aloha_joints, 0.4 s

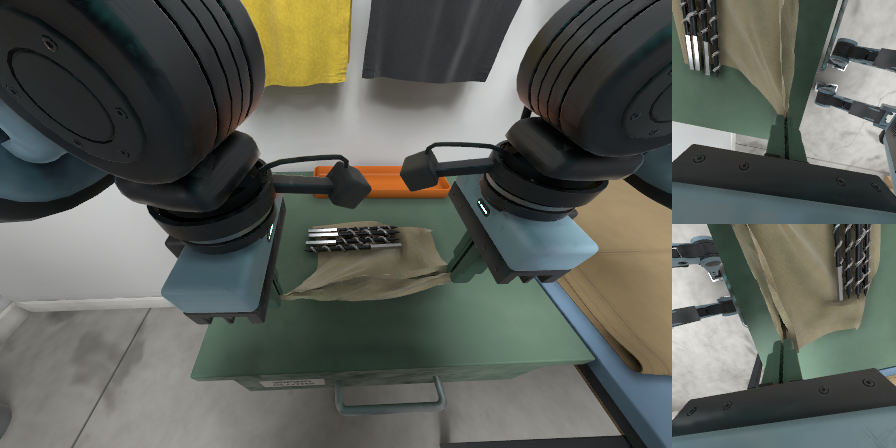R joints 140 41 -76 127 109 -102 -3, 395 -152 919, 6 0 -100, 100 3 6, 2. L joints 144 27 -79 125 112 -96 12, 361 72 924, 5 -1 -100, -100 -1 -5, 2. Torso joints 250. Base. Head 0 45. Camera 242 0 1152, 71 0 -71, 0 -100 0
[2.519, 0.472, -1.371, 2.188, 1.949, -1.678, 0.203, 0.02, 2.437, 0.720, -1.329, 2.215, 1.895, -1.775, -0.054, 0.02, 0.250, 0.000, 0.000, 0.000, -0.002, 0.785]

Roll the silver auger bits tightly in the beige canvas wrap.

[2.418, 0.476, -1.446, 2.266, 1.925, -1.593, 0.252, 0.00, 2.346, 0.739, -1.394, 2.300, 1.871, -1.705, -0.004, 0.00, 0.250, 0.000, 0.000, 0.000, -0.003, 0.783]
